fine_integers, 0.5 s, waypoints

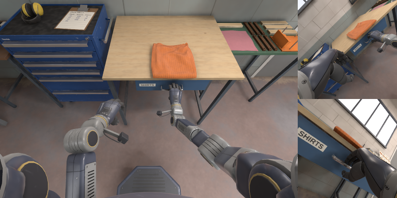R 645 -146 43, 82 1 -57, 57 0 82, 28, tips 15 26 124, 21 69 125, 4 69 125, -13 70 122, -28 72 110. L 368 130 235, 27 -6 -96, -94 22 -28, 46, tips 15 -16 124, 21 -77 125, 4 -77 125, -13 -78 121, -28 -80 110. Base. Head 0 57. Camera 102 0 776, 54 0 -84, 0 -100 0
64511,-14594,4268,16415,16444,8634,2805,1511,2572,12396,2114,6884,12525,425,6870,12489,-1254,6964,12159,-2790,7195,10960,36773,12952,23517,-18316,23090,-3246,4563,1457,-1646,12428,2113,-7728,12543,389,-7691,12526,-1274,-7786,12143,-2763,-8008,10957,0,0,0,-12,9985

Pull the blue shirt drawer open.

64500,-14600,4237,16425,16456,8613,1529,1533,3061,12391,2113,5956,12527,427,6109,12492,-1254,6002,12161,-2702,6110,10964,36785,12948,23505,-18317,23092,-3244,4528,1465,-1634,12428,2109,-7733,12540,369,-7766,12538,-1268,-7728,12147,-2758,-8025,10956,16,-12,0,-20,9963
